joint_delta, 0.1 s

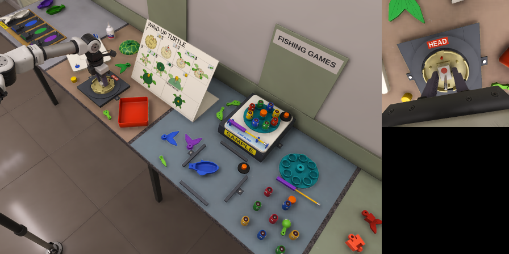R joints -59 93 111 60 77 74 -3, 799 338 42, 0 0 -100, 8 -100 0, 34. Torso joints 673. Base. Camera 429 -669 1036, 41 42 -81, 73 -68 1

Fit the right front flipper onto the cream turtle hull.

R482526492532490513463503
